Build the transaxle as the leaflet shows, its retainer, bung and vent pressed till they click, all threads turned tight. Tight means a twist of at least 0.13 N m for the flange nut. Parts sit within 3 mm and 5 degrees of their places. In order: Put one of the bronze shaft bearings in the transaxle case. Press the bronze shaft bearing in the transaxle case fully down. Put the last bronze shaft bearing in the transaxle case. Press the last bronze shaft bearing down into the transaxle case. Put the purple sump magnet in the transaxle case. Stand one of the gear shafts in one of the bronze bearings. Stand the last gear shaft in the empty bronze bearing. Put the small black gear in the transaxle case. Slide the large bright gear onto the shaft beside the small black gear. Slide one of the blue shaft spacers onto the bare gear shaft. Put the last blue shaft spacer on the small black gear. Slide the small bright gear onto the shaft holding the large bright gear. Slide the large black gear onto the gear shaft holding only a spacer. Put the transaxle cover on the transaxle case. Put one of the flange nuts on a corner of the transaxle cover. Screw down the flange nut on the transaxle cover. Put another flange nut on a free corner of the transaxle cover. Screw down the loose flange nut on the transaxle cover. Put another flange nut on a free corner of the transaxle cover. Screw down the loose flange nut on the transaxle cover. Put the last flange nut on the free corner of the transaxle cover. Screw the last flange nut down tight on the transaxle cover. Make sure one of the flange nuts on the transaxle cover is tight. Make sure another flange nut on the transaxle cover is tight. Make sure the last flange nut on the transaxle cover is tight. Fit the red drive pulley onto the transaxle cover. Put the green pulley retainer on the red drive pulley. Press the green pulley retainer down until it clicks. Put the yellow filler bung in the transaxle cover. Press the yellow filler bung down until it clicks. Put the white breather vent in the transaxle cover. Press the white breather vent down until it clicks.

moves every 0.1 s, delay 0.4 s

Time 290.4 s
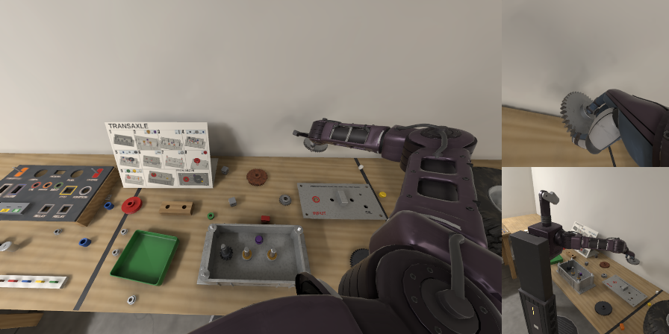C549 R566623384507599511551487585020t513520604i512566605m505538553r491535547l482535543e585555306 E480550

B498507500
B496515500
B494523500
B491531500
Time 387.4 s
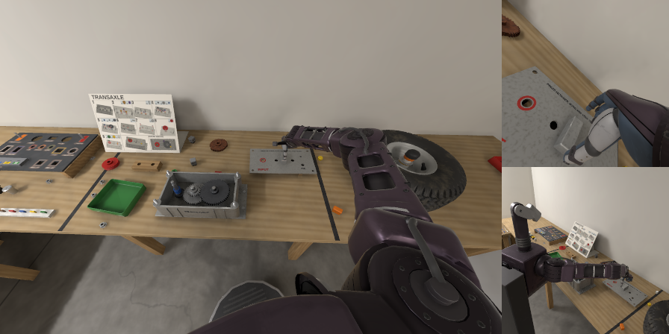C549 R537643397500600500501500600050t512497604i512582605m505536562r491534555l482533550e562565319 E480550

hold
hold
hold
R500498498
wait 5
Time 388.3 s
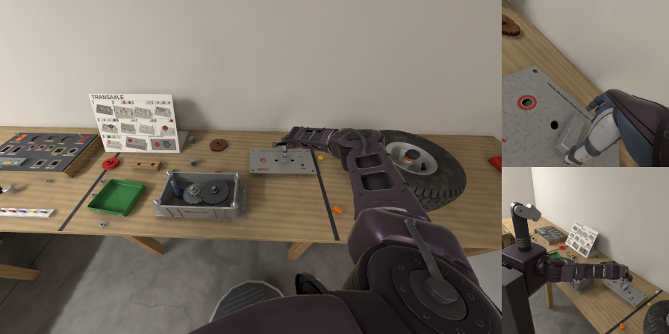C549 R537643397500600500501500600050t512497604i512582605m505536562r491534555l482533550e562566319 E480550

hold
R499509499
R499519499
R499522499
R499518499
R499512499
R500507499e492504501
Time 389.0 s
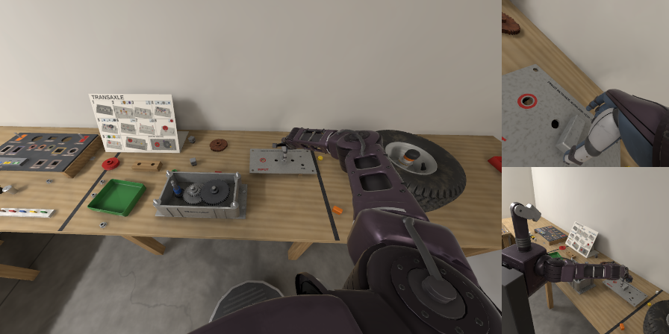C549 R537646397500600500501500600050t512497604i512582605m505536562r491534555l482533550e561567320 E480550

hold
hold
hold
Rt500505500i500494500
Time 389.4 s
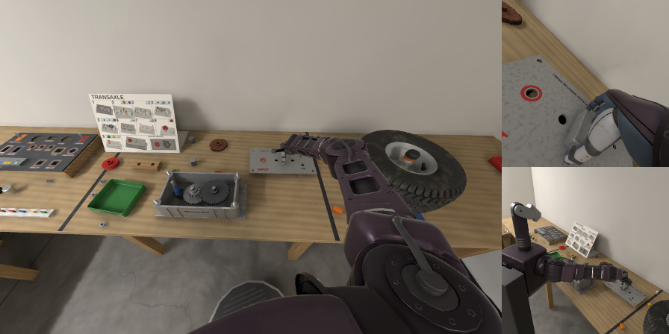C549 R537653397500600500501500600050t512497604i512582605m505536562r491534555l482533550e556573319 E480550

hold
Rt500505500i500494500
Rt500504500i500494500
Rt500504500i500494500
Rt500504500i500499500
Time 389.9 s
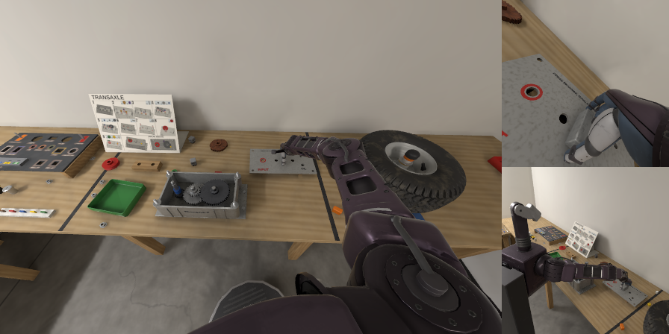C549 R537654397500600500501500600045t512499605i512578605m505536562r491534555l482533550e555573320 E480550

R499499498t500499500i501498500
Rt501517499i502481499m500500499r500500499l500500499
Rt503535494i504463492m500500497r500500497l500500498
Rt504547485i506453483l501500498
Rt504546486m500500497l501500498
Rt504547484i506453482m500500497r500500498l501501498
Rr500500498
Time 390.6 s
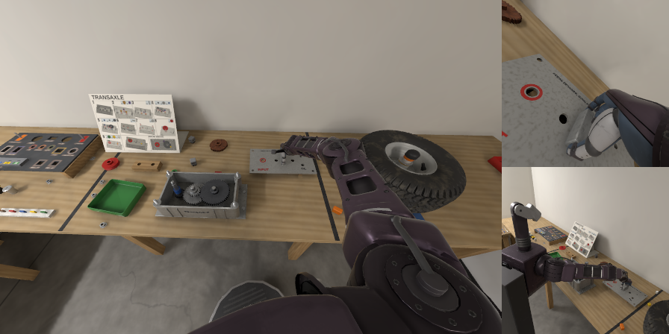C549 R537654397500600500501500600036t512505605i513573605m505536562r491534555l482533550e555573320 E480550

Rt505545485m500500497r500500498l500500498
hold
Rt504544485i506450482m500500497r500500498l500500498
R499497500
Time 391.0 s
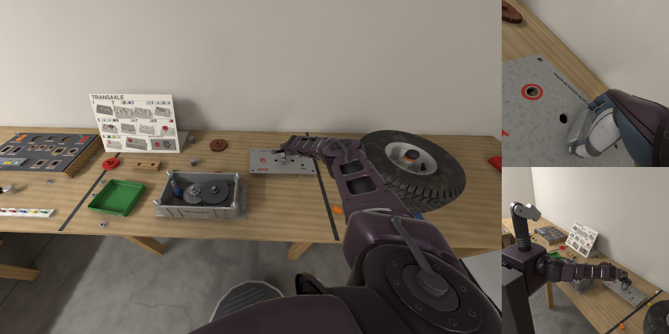C549 R537654397500600500501500600034t512508605i512573605m505537558r491534552l483533547e555573320 E480550

R499496500
R499494500m500501498r500501498l500501498
R499493499
R499492499
R499491498
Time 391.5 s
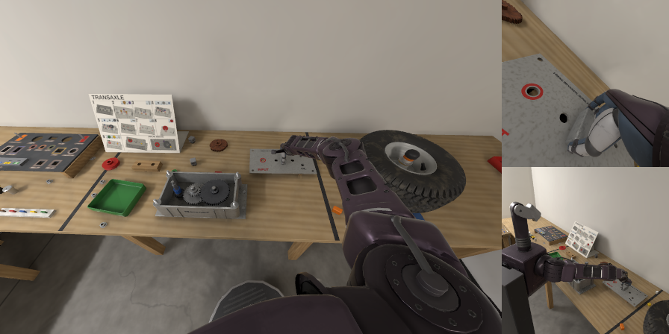C549 R537654397500600500501500600034t513508605i513574605m505537554r492534550l482533545e555573320 E480550

hold
Rr500501499l500501500
hold
hold
